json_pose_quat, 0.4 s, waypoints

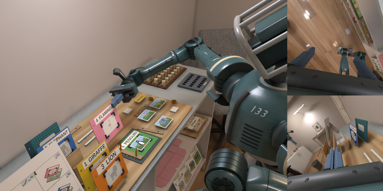R 442 -389 180, 64 76 -11, 67 -63 -39, 1. L 393 339 265, 0 0 -100, 0 -100 0, 110. Base. Camera 633 662 827, -25 -83 -49, -96 28 2
{"right": {"position": [0.442, -0.389, 0.180], "rotation": [0.394, -0.726, -0.173, -0.536], "gripper": 0.001}, "left": {"position": [0.393, 0.339, 0.265], "rotation": [0.001, 1.000, 0.001, 0.000], "gripper": 0.110}, "base": [0.000, 0.000, 0.000]}

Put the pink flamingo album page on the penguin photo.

{"right": {"position": [0.398, -0.398, 0.160], "rotation": [0.528, -0.761, -0.106, -0.360], "gripper": 0.000}, "base": [-0.001, 0.000, 0.000]}
